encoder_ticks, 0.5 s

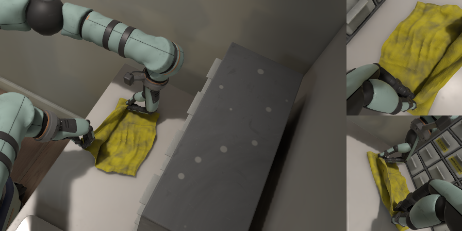R joints 117 29 -95 104 -153 81 -111, 534 83 57, 17 -4 -98, 92 36 14, 0, tips 14 34 105, 20 43 106, 6 39 106. L joints 87 38 -49 43 122 -124 36, 624 225 21, -65 17 -74, -61 45 65, 0, tips 13 -34 105, 18 -43 106, 5 -41 106. Torso joints 139. Camera 668 -277 874, 7 50 -86, 98 11 14
3375,2383,967,3227,302,2967,782,0,14,34,105,20,43,106,6,39,106,3041,2485,1492,2540,3441,638,2460,0,13,-34,105,18,-43,106,5,-41,106,139

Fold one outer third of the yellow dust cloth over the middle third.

3375,2384,967,3227,303,2966,781,0,14,54,97,16,30,100,4,33,102,3050,2481,1493,2527,3444,630,2459,20,13,-21,104,18,-57,106,3,-55,105,139
